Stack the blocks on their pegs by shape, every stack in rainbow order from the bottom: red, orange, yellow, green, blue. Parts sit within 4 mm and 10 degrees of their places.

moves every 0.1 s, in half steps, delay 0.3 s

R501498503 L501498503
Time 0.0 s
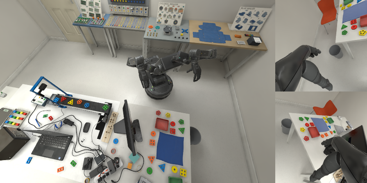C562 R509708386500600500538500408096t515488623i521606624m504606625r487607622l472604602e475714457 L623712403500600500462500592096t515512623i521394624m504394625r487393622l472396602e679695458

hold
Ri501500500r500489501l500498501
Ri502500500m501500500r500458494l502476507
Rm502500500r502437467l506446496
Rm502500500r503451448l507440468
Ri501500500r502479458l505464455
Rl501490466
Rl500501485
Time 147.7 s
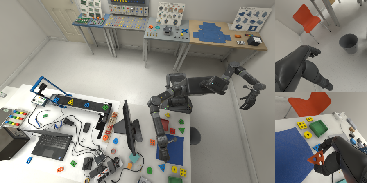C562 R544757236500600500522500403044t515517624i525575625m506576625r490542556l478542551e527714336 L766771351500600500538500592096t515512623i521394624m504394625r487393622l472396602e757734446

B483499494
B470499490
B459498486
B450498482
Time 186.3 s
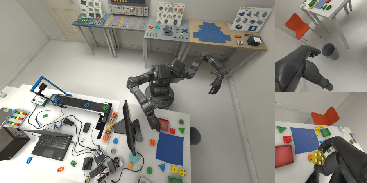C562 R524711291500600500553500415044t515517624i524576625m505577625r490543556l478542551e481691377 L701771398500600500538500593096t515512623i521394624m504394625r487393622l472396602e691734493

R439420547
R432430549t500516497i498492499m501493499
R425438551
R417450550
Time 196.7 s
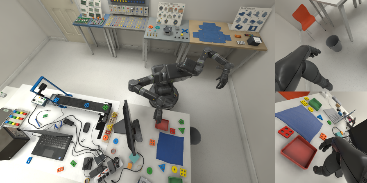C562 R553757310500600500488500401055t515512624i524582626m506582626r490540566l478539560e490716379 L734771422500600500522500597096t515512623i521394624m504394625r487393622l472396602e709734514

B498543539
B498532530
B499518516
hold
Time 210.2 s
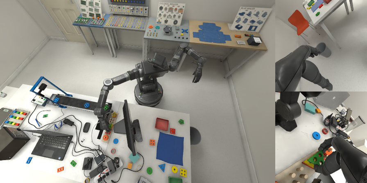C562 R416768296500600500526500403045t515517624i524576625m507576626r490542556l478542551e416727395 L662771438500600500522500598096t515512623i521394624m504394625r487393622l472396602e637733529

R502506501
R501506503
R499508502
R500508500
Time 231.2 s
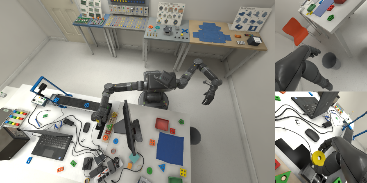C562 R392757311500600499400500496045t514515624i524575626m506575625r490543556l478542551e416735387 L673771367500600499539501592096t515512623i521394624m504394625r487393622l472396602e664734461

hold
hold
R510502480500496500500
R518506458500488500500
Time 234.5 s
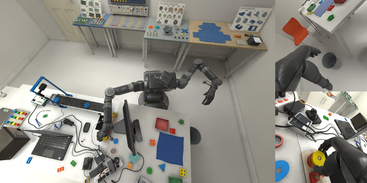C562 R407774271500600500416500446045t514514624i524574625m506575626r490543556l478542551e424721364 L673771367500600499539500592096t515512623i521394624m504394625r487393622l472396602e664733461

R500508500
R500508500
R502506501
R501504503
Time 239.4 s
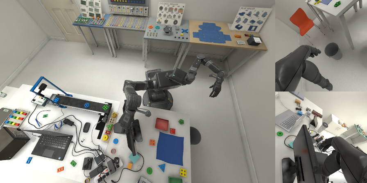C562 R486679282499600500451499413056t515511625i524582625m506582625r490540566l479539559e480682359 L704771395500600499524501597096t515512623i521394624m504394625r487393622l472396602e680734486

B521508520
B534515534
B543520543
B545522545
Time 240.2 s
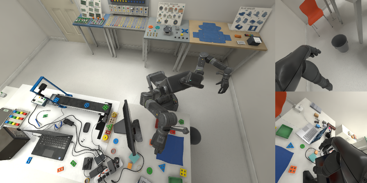C562 R533680249499600500467500406056t515511625i524582625m506582625r490540566l479539559e514682326 L727771400500600500507500600096t515512623i521394624m504394625r487393622l472396602e688734487

hold
hold
R507504492500498500500
hold
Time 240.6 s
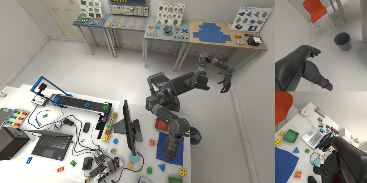C562 R537679248500600500469500405056t515511625i524582625m506582625r490540566l479539559e518682323 L729770402501600499504501600096t515512623i521394624m504394625r487393622l472396602e688734487

hold
hold
R492520493500498500500t500498500i500503500m500502500
R487548478t500496500i500505500m500505500
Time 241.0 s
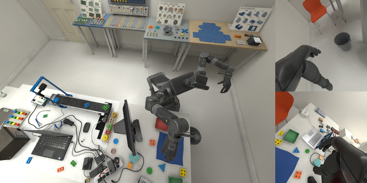C562 R538680246500600500470500405056t515511625i524582625m506582625r490540566l479539559e518683322 L730771401500600500505500600096t515512623i521394624m504394625r487393622l472396602e689734487

R478576462501494498500t500496500
R474590456501492498500
R472598455500490500500
R472600455500490500500
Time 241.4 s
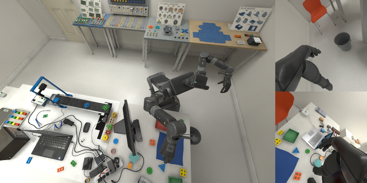C562 R536689242500600500472500404063t515508625i524586625m506586625r490540566l479539559e513688321 L730771401500600500505500600096t515512623i521394624m504394625r487393622l472396602e689734487

R474598456500488500500
R475598454500488500500
R474596456498488499500
R474598456498488499500
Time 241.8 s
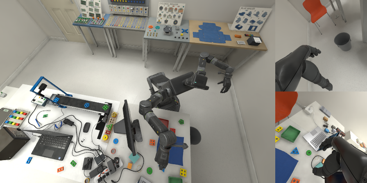C562 R530710232500600500480500402065t515507625i524587625m506587625r490540566l479539559e504699318 L730771401500600500505500600096t515512623i521394624m504394625r487393622l472396602e689734487

R473598458498488499500
R476596457500488500500
R476596457500488500500
R476598457498488499500e496546481
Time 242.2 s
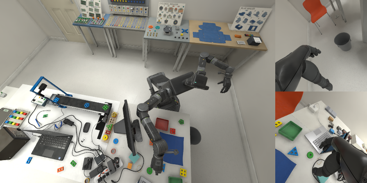C562 R524732222500600500489500401065t515507625i524587625m506587625r490540566l479539559e500709316 L729771401500600500505500600096t515512623i521394624m504394625r487393622l472396602e689734487

R473598458498488499500
R473598458498490499500
R477590459498492499500
R481578465498494499500
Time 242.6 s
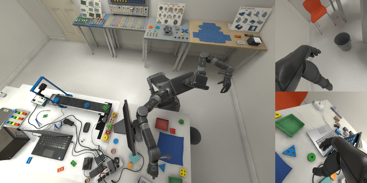C562 R519754213500600501498501400065t515507625i524587625m506587625r490540566l479539559e500718312 L730771401500600500504500600096t515512623i521394624m504394625r487393622l472396602e689734487

R487560473498494499500
R490542481
R495518490
R497504497499500502500
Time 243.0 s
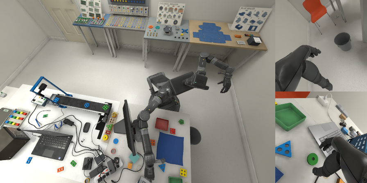C562 R515772205501600500504500400065t515507625i524587625m506587625r490540566l479539559e504724306 L729771401500600500505500600096t515512623i521394624m504394625r487393622l472396602e689734487

hold
hold
R501496503
hold
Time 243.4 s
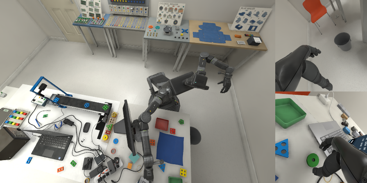C562 R514774203500600500504500400065t515507625i524587625m506587625r490540566l479539559e505725305 L729771401500600500505500600096t515512623i521394624m504394625r487393622l472396602e689733487

R501504503
R501520503
R501532503
R499536502
R499534502
R499526502
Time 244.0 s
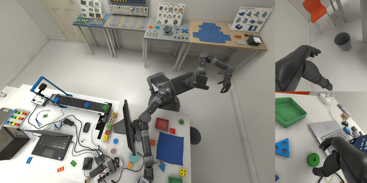C562 R514778203500600500504500400065t515507625i524587625m506587625r490540566l479539559e505726305 L729771401500600500505500600096t515512623i521394624m504394625r487393622l472396602e689733487

R501514503
R501506503
R499502502
R499500502
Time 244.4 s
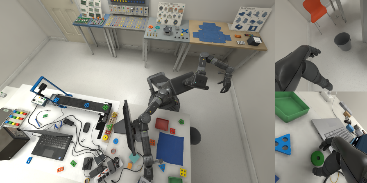C562 R514784203500600500504500400065t515507625i524587625m506587625r490540566l479539559e504728305 L729771401500600500505500600096t515512623i521394624m504394625r487393622l472396602e689733487

hold
hold
hold
Rt500505500i500494500m500494500
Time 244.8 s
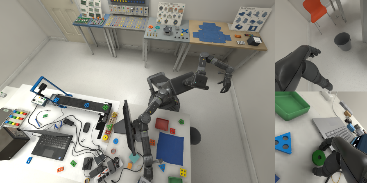C562 R514785203500600500504500400065t515507625i524587625m506587625r490540566l479539559e504728305 L729771401500600500505500600096t515512623i521394624m504394625r487393622l472396602e689733487

Rt500511500i500488500m500489500
Rt500512500i500488500m500488500
Rt500510500i500495500m500490500
Rt500501500i500499500m500499500
Rt501507499i499497500m500498499r500500498l500501499
Rt501514498i499494499m500495498r500500497l501500497
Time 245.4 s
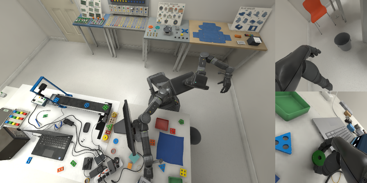C562 R514785203500600500504500400047t515515625i524577625m506577626r490540566l479539559e504728305 L729771401500600500505500600096t515512623i521394624m504394625r487393622l472396602e689733487

Rt501516497i499493499m500493498r500500497l501500497
Rt501517497i499490498m500491498r500500497l501500497
Rr500500497
Rr500500497l500500498
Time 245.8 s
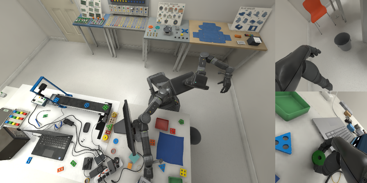C562 R514785203500600500504500400046t515516625i524576625m506577625r490540563l479539557e504728305 L729771401500600500505500600096t515512623i521394624m504394625r487393622l472396602e689733487

Rr500500497l500500498
R500494500
R500482500r500501497l500501498
R500466504
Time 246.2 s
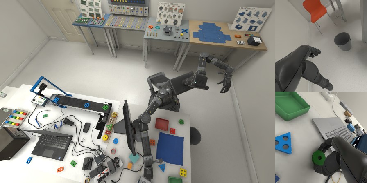C562 R514785203500600500504500400045t515516624i524576625m506577625r490540560l479539554e504728305 L729771401500600500505500600096t515512623i521394624m504394625r487393622l472396602e689733487

R505440515
R509420527499498497500r499501499l500501499
R513408539501496498500
R513406544500494500500
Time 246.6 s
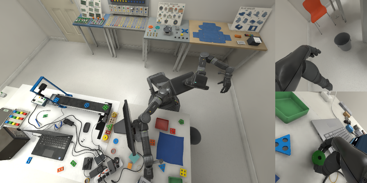C562 R514779204500600500504500400045t515516624i524576625m506577625r491541557l479540552e503726306 L729771401500600500505500600096t515512623i521394624m504394625r487393622l472396602e689734487

R515402546500492500500r500501499l500501499
R515404546502492501500
R517404545502492501500
R515404544500492500500e491482518
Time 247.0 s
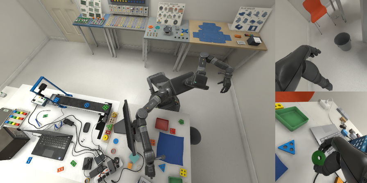C562 R517759213501600499508499400045t515516624i524576625m506576625r490542557l478541551e498720313 L729771401500600500505500600096t515512623i521394624m504394625r487393622l472396602e689733487

R515402546500492500500e495482513
R515404546502492501500e501478509
R517402545502490501500
R517402545500490500500
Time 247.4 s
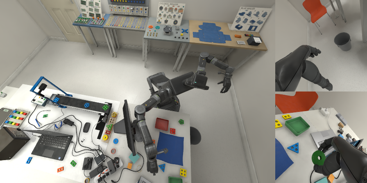C562 R520739222501600499514499401045t515516624i524576625m506576625r490542556l478542551e495716317 L729771401500600500505500600096t515512623i521394624m504394625r487393622l472396602e689734487

R517406545500492500500
R516404547502492501500
R515404546502492501500
R517404545501492498500
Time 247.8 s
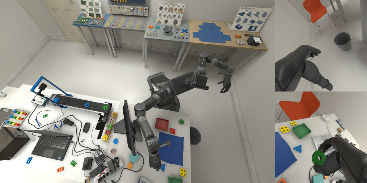C562 R524719232501600499520499402045t515516624i524576625m506576625r490542556l478542551e496710319 L729771401500600500505500600096t515512623i521394624m504394625r487393622l472396602e689734487

R517404545500492500500t500516497r500501500
R517406545500492500500
R515412544500494500500
R513422539502496501500
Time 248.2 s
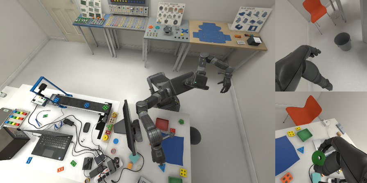C562 R527699242501600500526499403045t515516624i524576625m506576625r490542556l478542551e501700321 L729771401500600500505500600096t515512623i521394624m504394625r487393622l472396602e689734487

R510440530
R507456520500498500500
R502478511
R500492504
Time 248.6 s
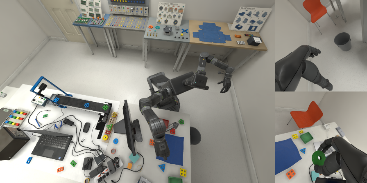C562 R530682250501600500529500404045t514516624i524575625m506576625r490543556l478542551e508690323 L730771401500600500505500600096t515512623i521394624m504394625r487393622l472396602e689734487

hold
hold
hold
hold
hold
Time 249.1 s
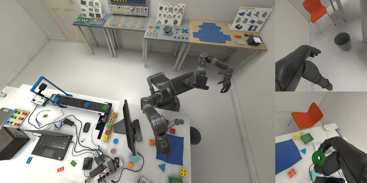C562 R530679251501600500530500405045t514516624i524575625m506576625r490543556l478542551e509688323 L730771401500600500505500600096t515512623i521394624m504394625r487393622l472396602e689734487

R500500500
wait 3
B496500496
B483499485
B467498470
B455497459
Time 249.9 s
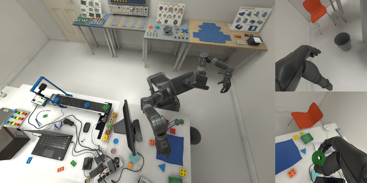C562 R530680251501600500530500404045t514516624i524575625m506576625r490543556l478542551e509688324 L729771401500600500505500600096t515512623i521394624m504394625r487393622l472396602e689734487

B451497455
B455498459
B467498470
B484499485
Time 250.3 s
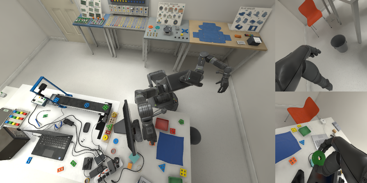C562 R504679277501600499519499402045t514516624i524575625m506576625r490543556l478542551e492688350 L720770403501600499516501599096t515512623i521394624m504394625r487393622l472396602e688734492

B496494496
Rt502517497i500492499 B501482501
B501467501
B499454500
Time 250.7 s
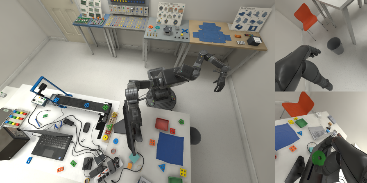C562 R493679290501600500513499401045t514516624i524575625m506576625r490543556l478542551e484688364 L715771404500600499521501598096t515512623i521394624m504394625r487393622l472396602e689733494

R483500504 B498445500
B498442501
B499443501
B499447500
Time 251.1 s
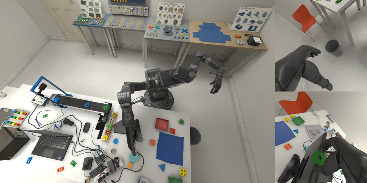C562 R475680285501600500513500401045t515516624i525576625m506576625r490543556l478542551e467688360 L697771400500600499521500598096t515512623i521394624m504394625r487393622l472396602e671734491

B499457500
B499470500
B500485500
hold
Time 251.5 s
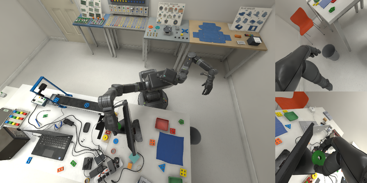C562 R452680280501600500514500401045t515516624i525576625m506576625r490543556l478542551e445688355 L674770395501600500521500598096t515512623i521394624m504394625r487393622l472396602e649734487

hold
hold
hold
hold
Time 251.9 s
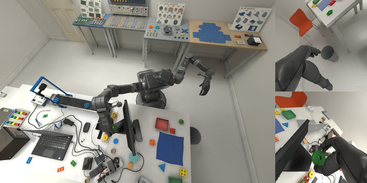C562 R451679280500600500514500401045t515516624i525576625m506576625r490543556l478542551e442688355 L672771395500600499521501598096t515512623i521394624m504394625r487393622l472396602e645734486

hold
hold
R500506478
R496516456499498502500
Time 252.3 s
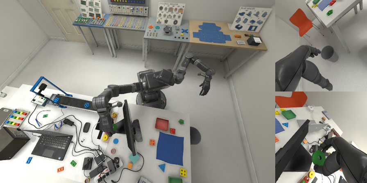C562 R450680280501600500514500401045t515516624i525576625m506576625r490543556l478542551e441688355 L671771395500600500521500598096t515512623i521394624m504394625r487393622l472396602e645734486

R482538440501496503500
R469558435500494500500
R460574442500494500500
R455580455500494500500
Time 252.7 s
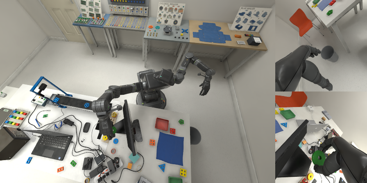C562 R448684272500600500515500401045t515516624i525576625m506576625r490543556l478542551e444689350 L672771395500600499521500598096t515512623i521394624m504394625r487393622l472396602e645734486

R454584468498494499500
R454588476498492499500
R453590482500492500500
R456590487500492500500
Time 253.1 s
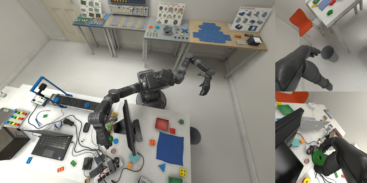C562 R439701261500600500520500402045t515516624i525576625m506576625r490543556l478542551e440697346 L671771394500600500521500598096t515512623i521394624m504394625r487393622l472396602e645734486

R457590494500492500500
R455592500500492500500
R456592504498492499500
R456594509498492499500
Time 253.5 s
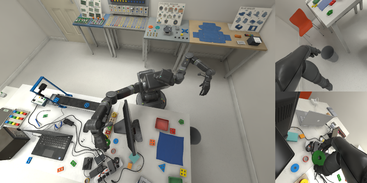C562 R430721258500600501526501403045t515516624i525576625m506576625r490543556l478542551e432708347 L671771395500600500521500598096t515512623i521394624m504394625r487393622l472396602e645734486

R458590514500492500500
R457592518500492500500
R458590525500492500500
R460588532500492500500
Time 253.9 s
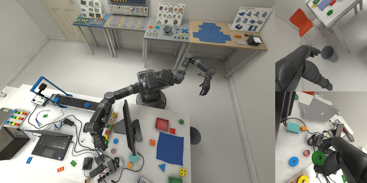C562 R419744260500600501532500405045t515516624i525576625m506576625r490543556l478542551e425719352 L671771395500600500521500598096t515512623i521394624m504394625r487393622l472396602e645734486

R464576533t503517498i498491499
R469568537500496500500
R477546538
R485524533
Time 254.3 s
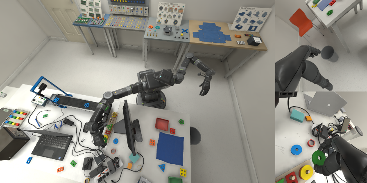C562 R411761265500600500536500407045t515516624i524576625m506576625r490543556l478542551e419729359 L671771395500600500521500598096t515512623i521394624m504394625r487393622l472396602e645734486

R493508519t500517497
R500500506
hold
hold
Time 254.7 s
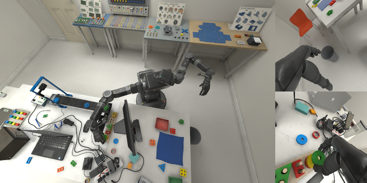C562 R407768272500600500538500407045t516516625i524576626m506576625r490543556l478542551e417735365 L671771395500600499521500598096t515512623i521394624m504394625r487393622l472396602e645734486

hold
hold
hold
R502496501
hold
Rt499517497
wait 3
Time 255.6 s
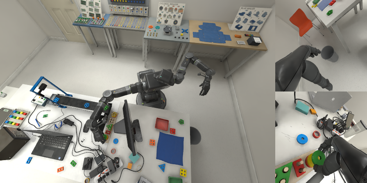C562 R407768272500600500538500407045t515516625i524576626m506576625r490543556l478542551e417735365 L671771395500600500521500598096t515512623i521394624m504394625r487393622l472396602e645734486

R500500500497498501500
R500504500
R501506503500500500500
R502508501
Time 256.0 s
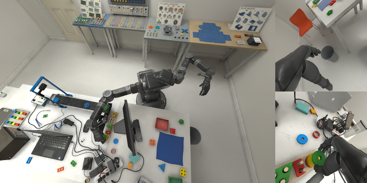C562 R407768272500600500538500407045t514516624i524575626m506576625r490543556l478542551e416735365 L671771395500600500521500598096t515512623i521394624m504394625r487393622l472396602e645734486

R502508501
R500508500t502517497
R502508501
R502508501
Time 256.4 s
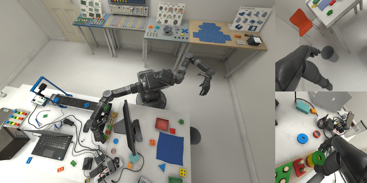C562 R407770272500600500538500408045t514516624i524575626m506576625r490543556l478542551e416736365 L671771395500600500521500598096t515512623i521394624m504394625r487393622l472396602e645734486

R502508501
R500508500
R500508500
R502508501
